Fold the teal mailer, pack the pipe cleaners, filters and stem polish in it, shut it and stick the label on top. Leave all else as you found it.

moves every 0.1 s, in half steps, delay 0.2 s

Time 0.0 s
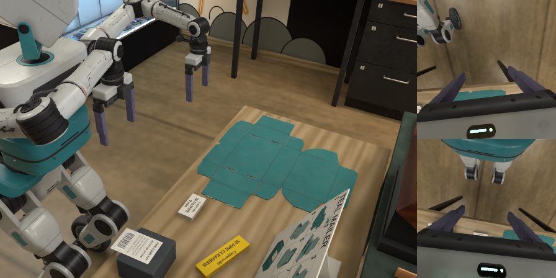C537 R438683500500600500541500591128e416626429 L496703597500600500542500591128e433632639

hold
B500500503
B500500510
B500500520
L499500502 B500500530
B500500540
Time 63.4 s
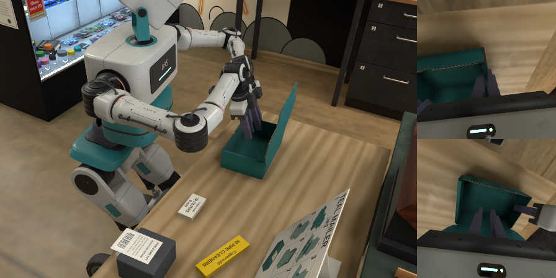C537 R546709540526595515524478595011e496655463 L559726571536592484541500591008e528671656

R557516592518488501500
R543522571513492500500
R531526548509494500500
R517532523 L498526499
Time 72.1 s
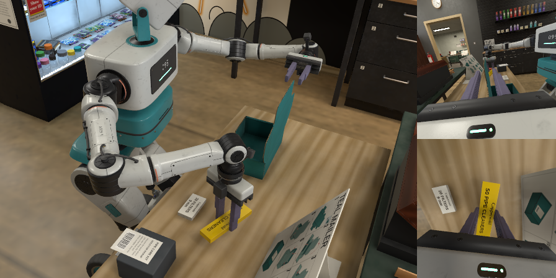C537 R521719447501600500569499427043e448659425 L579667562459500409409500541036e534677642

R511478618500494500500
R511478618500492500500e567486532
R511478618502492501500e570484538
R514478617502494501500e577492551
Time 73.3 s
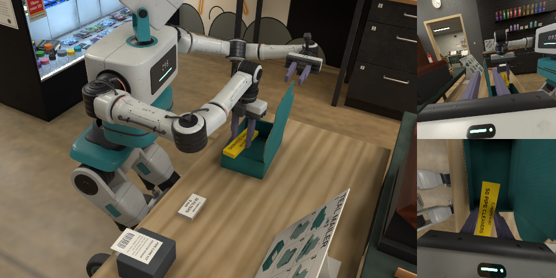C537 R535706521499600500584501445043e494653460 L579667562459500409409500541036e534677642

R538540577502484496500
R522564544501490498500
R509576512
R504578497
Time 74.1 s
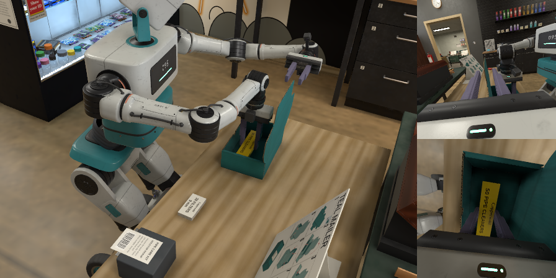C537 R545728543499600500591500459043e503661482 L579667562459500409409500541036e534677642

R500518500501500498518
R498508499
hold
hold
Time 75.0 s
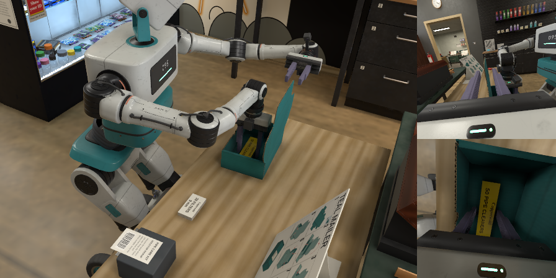C537 R545734543500600500591500459061e502665481 L579667562459500409409500541036e534677642

hold
R500478500
R500454500
R500432500
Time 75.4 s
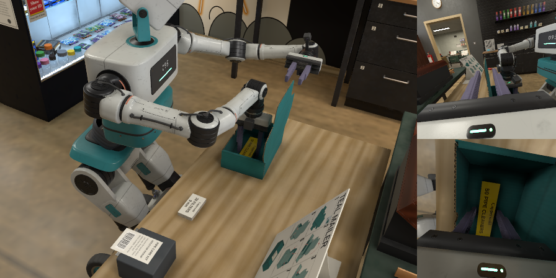C537 R545734543500600500591500459061e502665481 L579667562459500409409500541036e534677642

R500418500
R498414499
R496424495
R482456474
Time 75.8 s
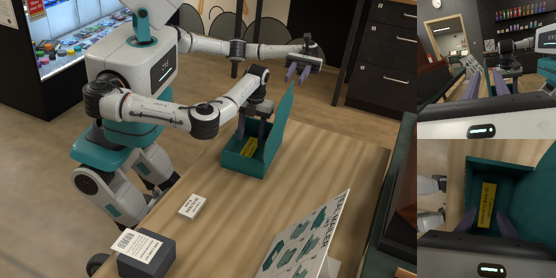C537 R545718543501600500591500459061e503658481 L579667562459500409409500541036e534677642

R464488449
R448504424499502502500
R436506408499502502517
R431504401
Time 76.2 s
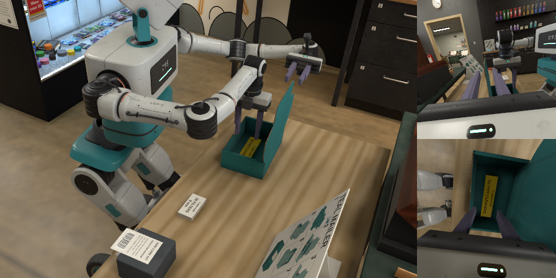C537 R540710535501600500591499459061e501653474 L579667562459500409409500541036e534677642

R429504400501502503500
R429506400
R431506401499502502500
R431506401
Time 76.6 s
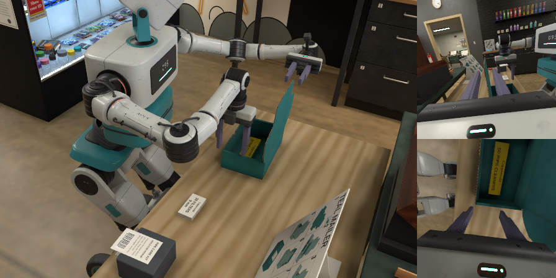C537 R525711514501600501591499458078e489655452 L579667562459500409409500541036e534677642

R429506400498502504500
R430508398498504504500
R432512399499504502500
R436522408499504502500
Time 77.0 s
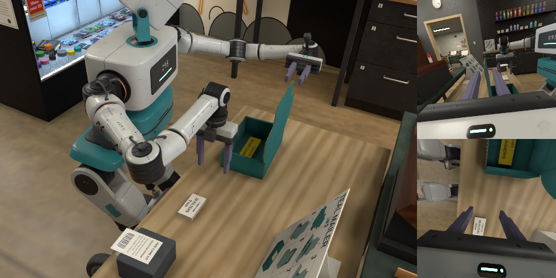C537 R510712492501600500590499457078e468657434 L579667562459500409409500541036e534677642

R446530423499504502500
R468538451
R485540478
R497532494
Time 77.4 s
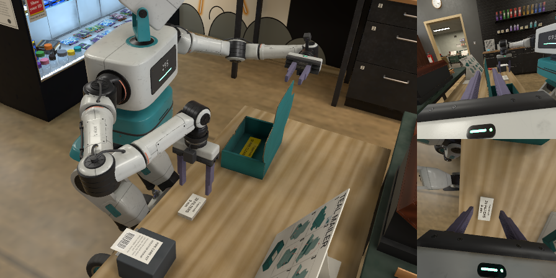C537 R497717474501600500589499454078e443658424 L579667562459500409409500541036e534677642

R499520497
R500508500
hold
hold
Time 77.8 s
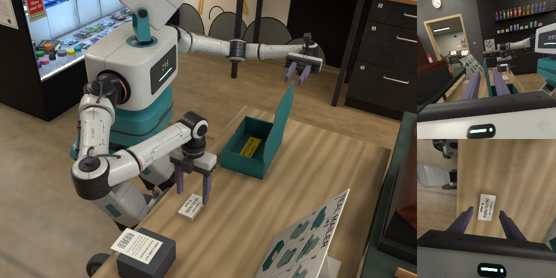C537 R496723472500600500589500454078e439660423 L579667562459500409409500541036e534677642

R500526500
R498552499
R498550499
R499534497
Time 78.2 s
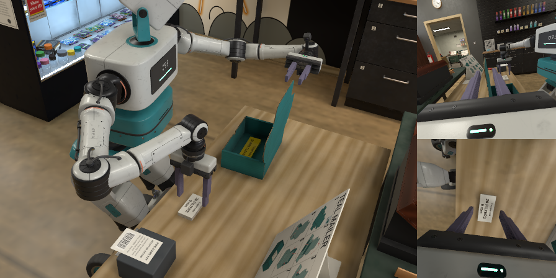C537 R496727472500600500589500454078e439661423 L579667562459500409409500541036e534677642

R500522500
R498514499
R500506500
hold
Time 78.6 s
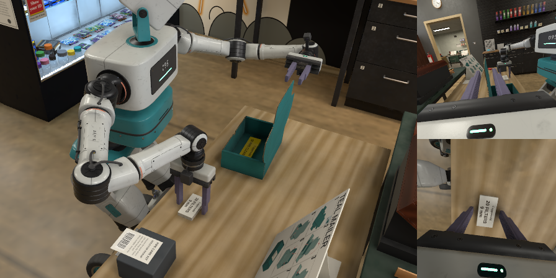C537 R495734472500600500589500454078e438664423 L579667562459500409409500541036e534677642

hold
R500500500500500500460
R500500500500500500460
R500500500500500500460
hold
R500500500500500500460
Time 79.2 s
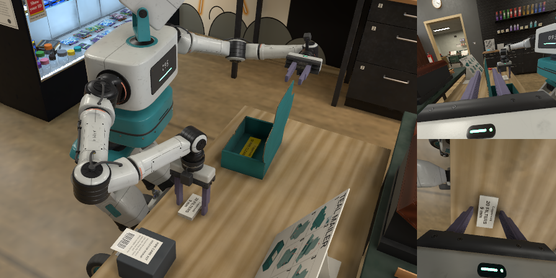C537 R495735472500600500589500454067e438664424 L579667562459500409409500541036e534677642

R500500500500500500490
R500492500500500500490
R500480500500500500490
R500462500
R500444500
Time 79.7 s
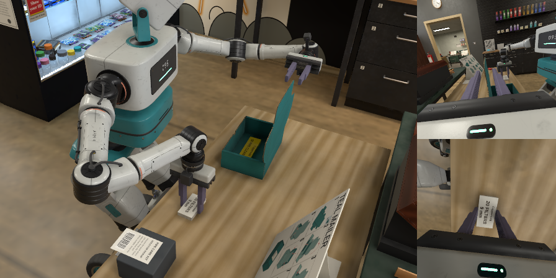C537 R495735472500600500589500454049e438664423 L579667562459500409409500541036e534677642

R500448500
R500474500
Re503488499
hold
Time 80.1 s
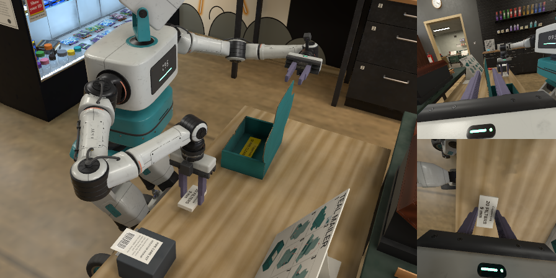C537 R496724472501600500589499454049e438661423 L579667562459500409409500541036e534677642

R500500500
hold
hold
R515488522
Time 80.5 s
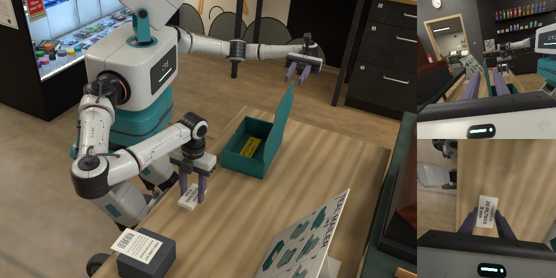C537 R496723472500600500589500454049e439659423 L579667562459500409409500541036e534677642

R533476545500498500500
R547468564500496500500
R557464576500496500500
R562466583500496500500
